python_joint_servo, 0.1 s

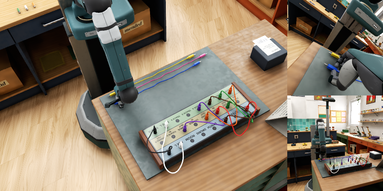R joints 0 55 95 67 -169, 448 -19 5, -2 -12 -99, -99 15 0, 1, tips 18 34 106, 19 57 107, 6 43 70. Torso joints 706. Base. Camera 1245 -135 1147, -56 16 -81, 38 92 -7
arm.servo_j([-0.005, 0.968, 1.663, 1.166, -2.948])
arm.gripper.move(0.001)
arm.move_thumb(0.018, 0.034, 0.106)
arm.move_index(0.019, 0.057, 0.107)
arm.move_middle(0.006, 0.043, 0.070)
torso.move(0.706)
base.move(0.000, 0.000, 0.000)

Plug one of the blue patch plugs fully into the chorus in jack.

arm.servo_j([-0.006, 0.966, 1.664, 1.168, -2.947])
arm.gripper.move(0.000)
arm.move_thumb(0.018, 0.040, 0.103)
arm.move_index(0.020, 0.050, 0.104)
arm.move_middle(0.006, 0.043, 0.067)
